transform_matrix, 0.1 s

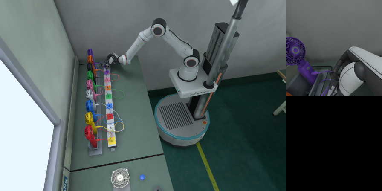R 733 -400 58, 77 -14 -62, -17 -99 2, 0, tips 26 56 153, 27 73 155, 10 63 96, -14 58 85, -31 57 77. Base. Camera 688 956 1137, -15 -62 -77, -97 25 -1
matrix: 0.612 -0.171 0.772 0.733 -0.094 -0.985 -0.143 -0.400 0.785 0.015 -0.619 0.058; gripper: 0.000; thumb: 0.026 0.056 0.153; index: 0.027 0.073 0.155; middle: 0.010 0.063 0.096; ring: -0.014 0.058 0.085; little: -0.031 0.057 0.077
base: 0.000 0.000 0.000

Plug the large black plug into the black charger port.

matrix: 0.616 -0.172 0.769 0.731 -0.100 -0.985 -0.140 -0.397 0.782 0.009 -0.624 0.049; thumb: 0.026 0.063 0.150; index: 0.028 0.067 0.152; middle: 0.009 0.062 0.098; ring: -0.014 0.058 0.086; little: -0.030 0.057 0.078
